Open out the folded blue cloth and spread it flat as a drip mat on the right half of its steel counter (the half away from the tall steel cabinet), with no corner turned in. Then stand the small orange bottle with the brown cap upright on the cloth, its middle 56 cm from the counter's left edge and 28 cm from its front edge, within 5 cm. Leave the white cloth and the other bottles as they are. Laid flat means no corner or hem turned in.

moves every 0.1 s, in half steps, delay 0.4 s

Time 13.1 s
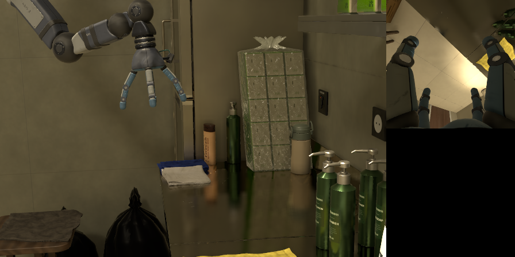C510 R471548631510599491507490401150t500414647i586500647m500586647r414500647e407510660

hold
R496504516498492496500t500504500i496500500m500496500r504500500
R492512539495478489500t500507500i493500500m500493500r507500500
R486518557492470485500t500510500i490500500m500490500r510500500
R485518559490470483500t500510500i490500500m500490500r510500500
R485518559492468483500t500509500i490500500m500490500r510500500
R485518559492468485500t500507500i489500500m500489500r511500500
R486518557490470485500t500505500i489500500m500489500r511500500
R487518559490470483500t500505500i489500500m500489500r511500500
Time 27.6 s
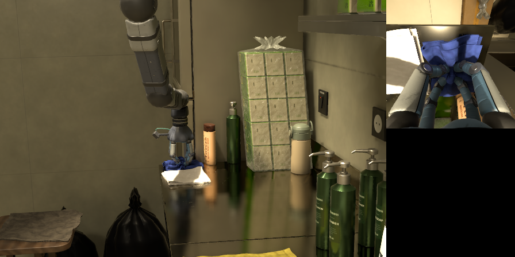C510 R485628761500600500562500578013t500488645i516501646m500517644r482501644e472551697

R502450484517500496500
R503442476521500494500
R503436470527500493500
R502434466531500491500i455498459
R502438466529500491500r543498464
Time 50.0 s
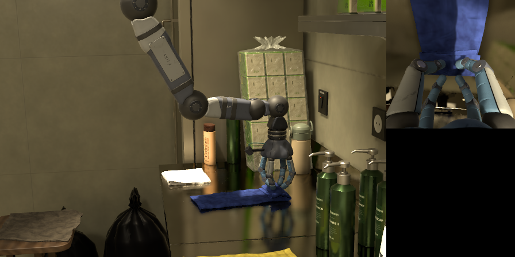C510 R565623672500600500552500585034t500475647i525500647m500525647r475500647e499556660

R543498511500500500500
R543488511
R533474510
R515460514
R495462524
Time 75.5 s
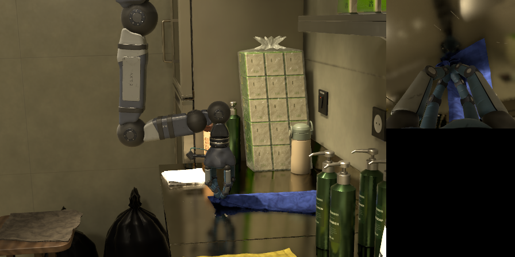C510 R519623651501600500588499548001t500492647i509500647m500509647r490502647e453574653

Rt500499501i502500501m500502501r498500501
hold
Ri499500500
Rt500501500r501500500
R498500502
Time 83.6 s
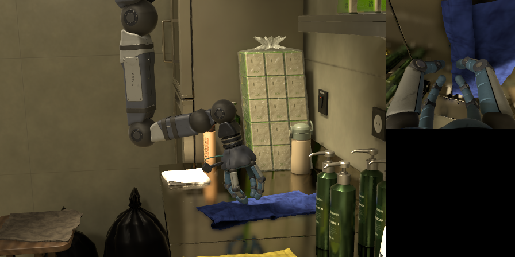C510 R540616621527596489549496587035t500474647i526500646m500526647r474500647e462575653

R543506513505494513500
hold
hold
hold
hold
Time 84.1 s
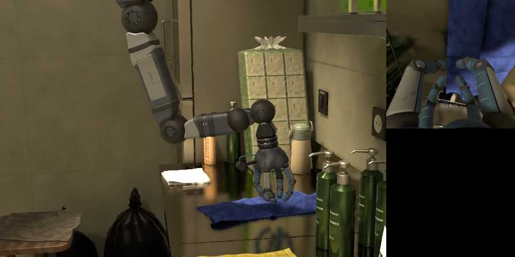C510 R560619628514599496542498591035t500474647i526500646m500526647r474500647e485571646

R508516505503508510500
R513530510506512521500
R515530508504510519500
R506528505503506510500
R500526504502502504500
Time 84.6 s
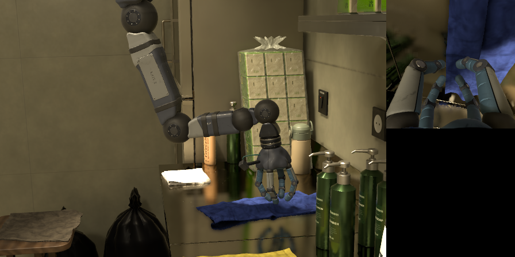C510 R560620628512599497542497590035t500474647i526500646m500526647r474500647e488570646

R500520502
R500516500
R500512498
R500506500
hold
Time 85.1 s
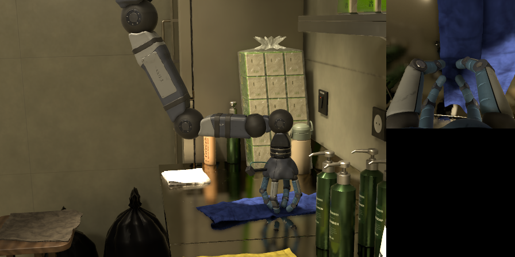C510 R562628630500600500548500588035t500474647i526500646m500526647r474500647e496567645

R500504500
hold
Rt500501500i499500500m500498500r501500500
Rt500505500i496500500m500495500r504500500
hold
Rt500504500i496500500m500495500r504500500
Rt500504500i496500500m500495500r504500500
Rt500504500i496500500m500495500r504500500
Rt500504500i496500500m500495500r504500500
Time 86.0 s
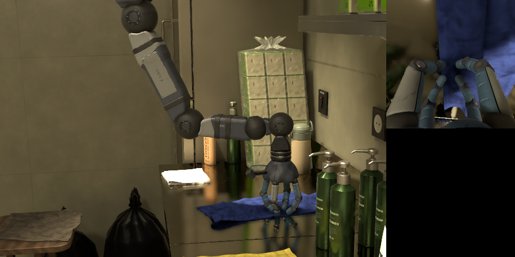C510 R562630630501600500548500588031t500476646i525500646m500523646r476500646e496567645

Rt500504500i496500500m500495500r504500500
Rt500504500i496500500m500496500r504500500
Rt500504500i496500500m500496500r504500500
Rt500504500i496500500m500496500r504500500
Rt500504500i496500500m500495500r504500500
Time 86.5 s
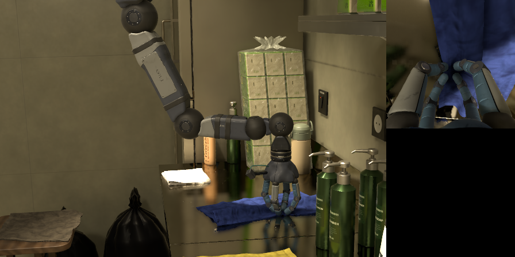C510 R562630630501600500548500588017t500483646i519500646m500516646r482500646e496567645

Rt500504500i496500500m499495500r505500500
Rt500505500i495500500m499494500r505500500
Rt500501499i494500499m499499499r506500499
Ri493500499r508500499
Rt500509495i488500494m499487493r512500493
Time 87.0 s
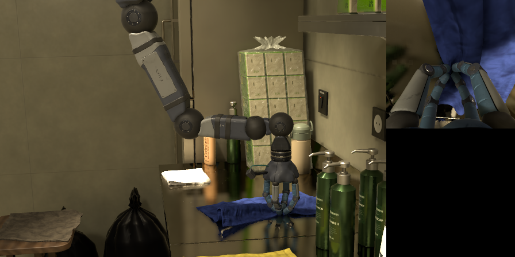C510 R562630630501600500548500588007t500488647i514500647m501512647r486500647e496567645

Rt500523486i470500479m499467478r531500478
Rt500534474i456500459m499453458r545500458
Rt500537470i453500452m499450450r548500451
hold
Ri454500453
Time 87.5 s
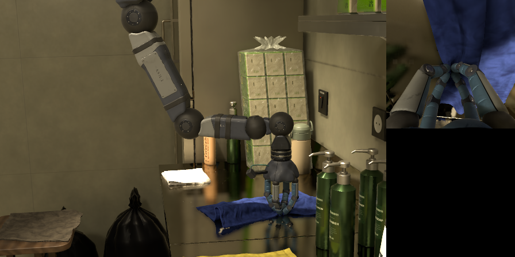C510 R562629630501600500548500588007t500488647i512500648m501512648r488500648e496567645

hold
hold
R498488496500498496500
R501470488499498494500
R506464483497498492500
R513464477497496492500
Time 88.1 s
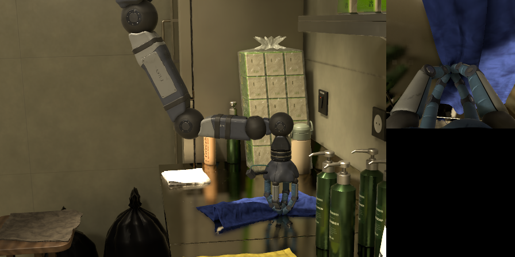C510 R562629630501600500548500588003t500490646i511500647m500510647r490500647e496567645

R513470471497494492500
R518476464497494492500
R519492460498494498500
R519508460500494502500
R518520462500494504500
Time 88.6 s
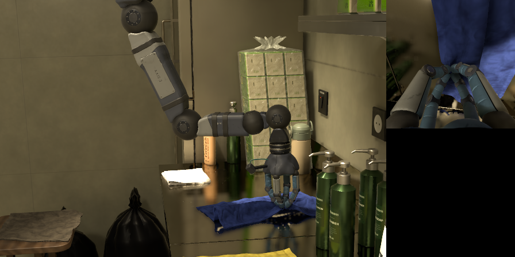C510 R563623626507600498546499589003t500491646i511500647m501509647r490499647e495568644

R515528470501494508500
R513530475503496510500
R512528479503498510500
R505518489501498506500
hold
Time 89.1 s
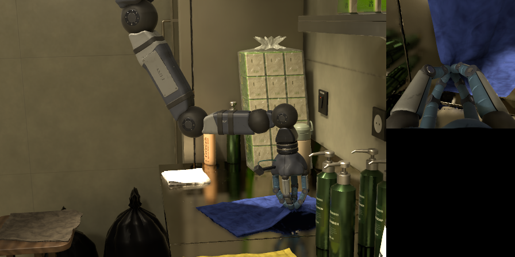C510 R568622616508600498541499591002t500491646i511500647m501509647r490499647e500565640

hold
hold
hold
hold
hold
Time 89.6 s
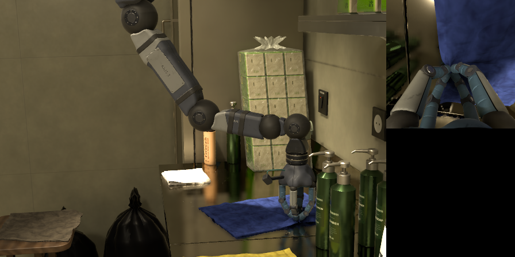C510 R570627612501600500539500592002t500491646i511500647m501509647r490499647e507560636

hold
hold
hold
hold
hold
hold
hold
hold
hold
hold
hold
hold
hold
hold
hold
hold
hold
hold
Rm499452451
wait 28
Rt500529477i461500463m499459462r540501462
Rt500502494i489500488m499487487r511501487
Rt500468501i529500500m499526500r471501500
Rt500462501i540500500m499542500r459501500
Rt500459501i546501501m499549501r453502501
Rt500480499i525501500m500529500r474500500
Rt500493500i509500500m500510500r491500500
Rr501500500
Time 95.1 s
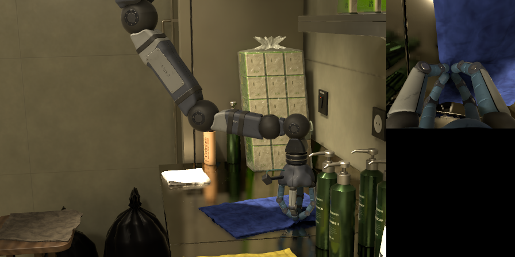C510 R570627612502600500539500592025t500476646i520499645m500517644r480499645e507560636

R498484502498500498500i498500500
R496458504497502492500t500501500i499500500
R486446519495504487500m500499500
R477446548496504485500
R466454571498504484500
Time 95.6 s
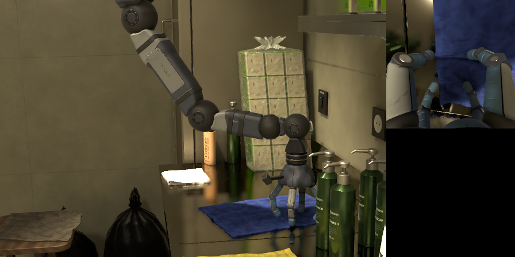C510 R570627612502600499539500592089t500447647i553500647m500553647r447500647e507560636

R458462588500504484500
R455468596502504484500
R457468600504504484500
R457468598506504485500
R455468598508504483500
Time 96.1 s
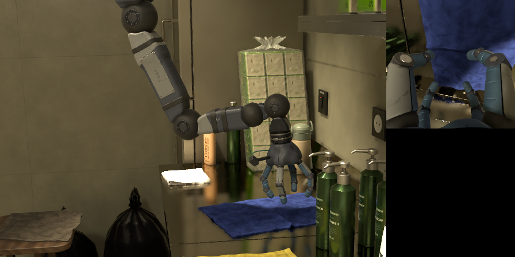C510 R565614623515599496542498591088t500448647i552500646m500552647r448500646e495567642

R455468598512502483500
R457468598514502485500
R457468598516502486500
R457468598518502486500
R457470598519500488500
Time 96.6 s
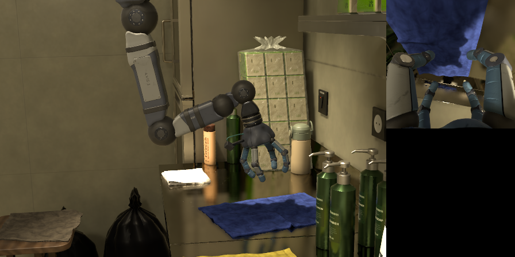C510 R553604649530595498544488589088t500448647i552500646m500552647r448500646e476573652

R459472598523500491500
R459476600525500495500
R458480602524498501500
R462486604522496504500
R462490606519498508500
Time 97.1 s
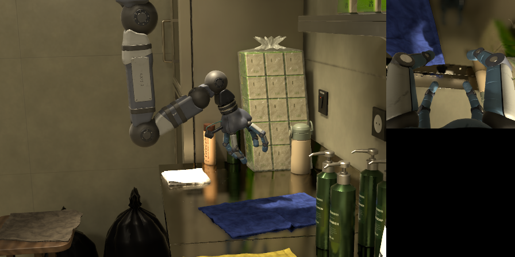C510 R542595676542590511543469585088t500448647i552500646m500552647r448500646e462575653

R462492606519498510500
R464492607519496510500
R462492606517496512500
R462492606515498512500
R462492606515498512500
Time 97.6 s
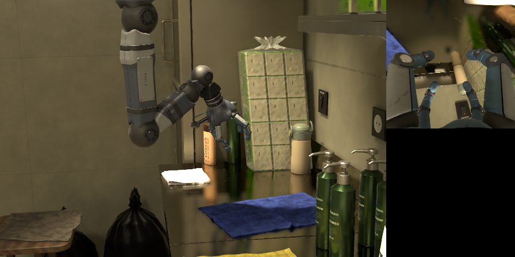C510 R532591703540587528544455578088t500448647i552500646m500552647r448500646e462575652

R462492606513498513500
R464492609511498513500
R464492609511498511500
R462492606511498511500
R460492604509500511500
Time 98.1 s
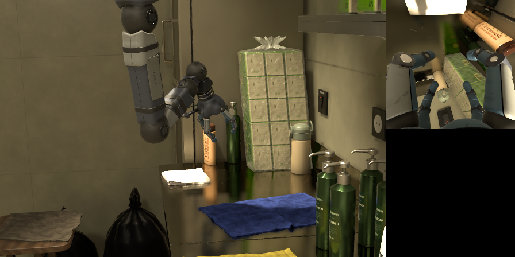C510 R522589731531586540547449572088t500448647i552500646m500552647r448500646e469574661

R471494579507500509500
R486498537
hold
hold
R500502502
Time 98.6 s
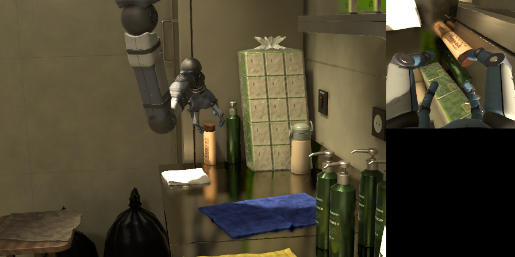C510 R512586759523585547552448568088t500448647i552500646m500552647r448500646e474570677

R507520513
R511538525
R513546530
R513546530
R511538523
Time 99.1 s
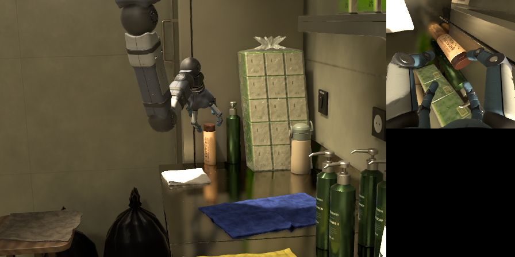C510 R511587762522585548553448567088t500448647i552500646m500552647r448500646e474569680

R508530519
R506526515500498498500
R506522515
R505512509500500500500
hold
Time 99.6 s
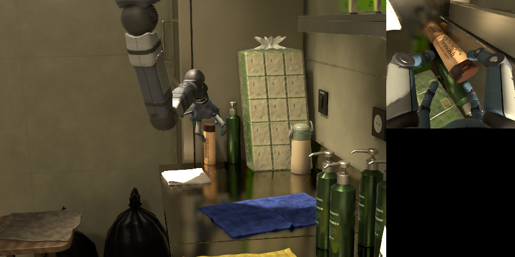C510 R514598770522585548553448568088t500448647i552500646m500552647r448500646e475568682

hold
hold
Rt500502500i498500500m500498500r502500500
Rt500505500i495500500m500495500r505500500
Rt500505500
Rt500505500i495500500m500495500r505500500
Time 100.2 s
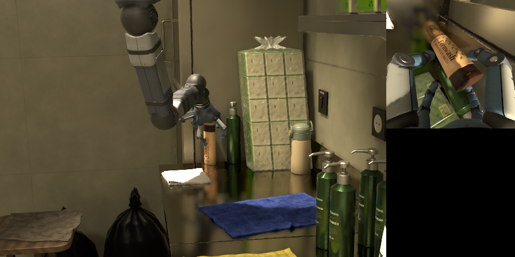C510 R515602772522585548552448568088t500448647i552500646m500552647r448500646e476568683

Rt500505500i495500500m500495500r505500500
Rt500505500i495500500m500495500r505500500
Rt500505500i495500500m500495500r505500500
Rt500505500i495500500m500495500r505500500
Rt500505500i495500500m500495500r505500500
Rt500505500i495500500m500495500r505500500
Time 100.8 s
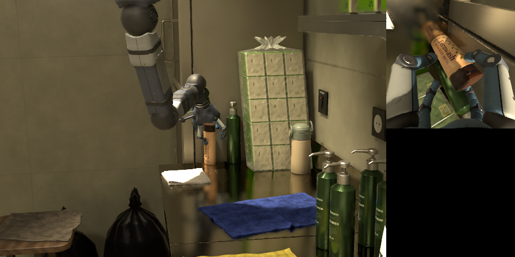C510 R515602772522585548552448568074t500455647i546500646m500546647r454500646e476568683

Rt500505500i495500500m500495500r505500500
Rt500505500i500501500m500495500r505500500
Rt500505500i501500500m501500500r505500500
Rt500505500m501501500r505500500
Rt500505500r505500500
